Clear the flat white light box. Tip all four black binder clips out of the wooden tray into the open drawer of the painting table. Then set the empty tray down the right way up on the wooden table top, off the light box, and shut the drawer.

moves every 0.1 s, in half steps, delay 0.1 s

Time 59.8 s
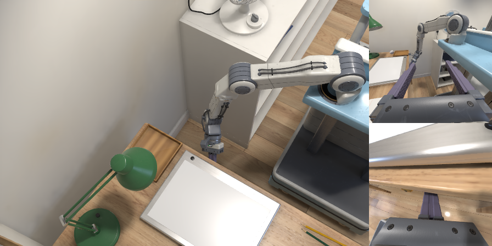C564 R510907390498565424415539536000e535796437 L638807350434518573572487568080e684726327

R490498483
R490498483496500502500
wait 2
R497492492
R505484506496500502532
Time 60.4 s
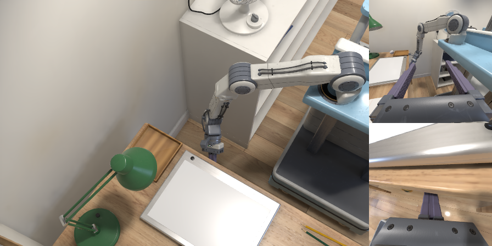C564 R510907390498566425415539536000e535796437 L638807350434518573572487568080e684726327

R521468530 L500500500
R525458560498502504540
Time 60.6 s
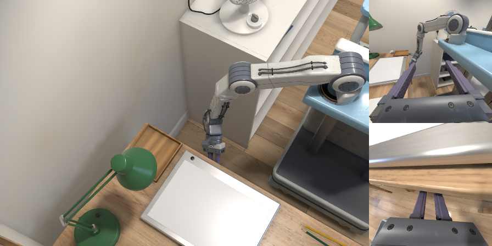C564 R511905390497565424415538535032e535794438 L638807350434518573572487568080e685726327

R544454574498500500536
R547452575498500500523
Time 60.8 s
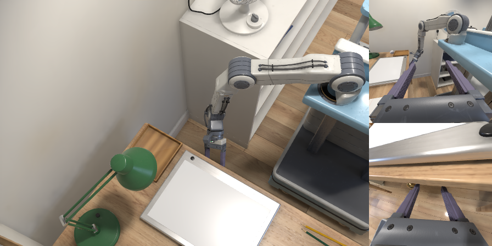C564 R515902396497564424415538536068e535790443 L638807350434518573572487568080e685726327

R539462560
R529472541 L502500500
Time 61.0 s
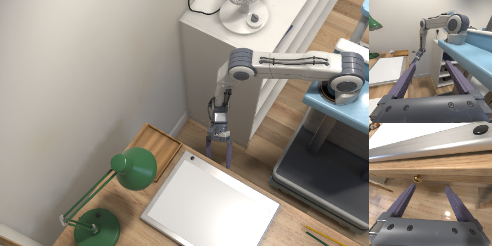C564 R518898401497564423415538536080e535786448 L638807350434518573572487568080e684726327

R517484522
hold
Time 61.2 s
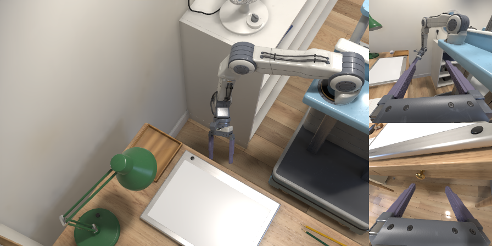C564 R520897404497564423415538535080e536784450 L638807350434518573572487568080e684726327

hold
hold
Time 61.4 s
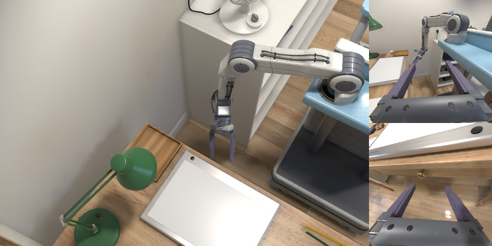C564 R520896404497564423415538535080e536784450 L638807350434518573572487568080e685726327

hold
R500500500
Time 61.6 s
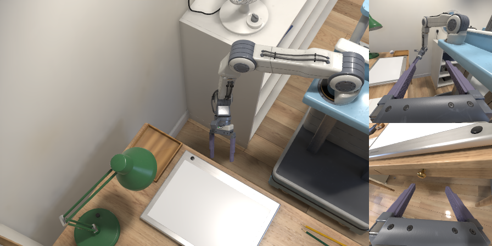C564 R520896404497564423415539535080e536784450 L638807350434518573572487568080e685726327

hold
hold
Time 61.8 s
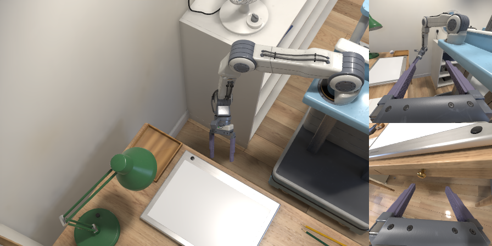C564 R520896404497564423415539535080e536784450 L638807350434518573572487568080e685726327

hold
hold
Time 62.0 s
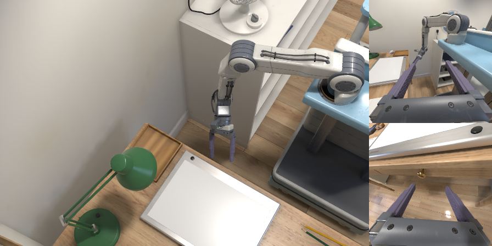C564 R520896404497564423415539535080e536784450 L638807350434518573572487568080e685726327

hold
hold
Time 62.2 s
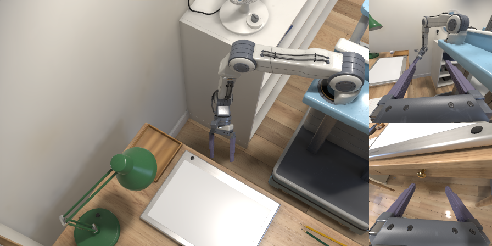C564 R520896404497564423415539535080e536784450 L638807350434518573572487568080e685726327

done
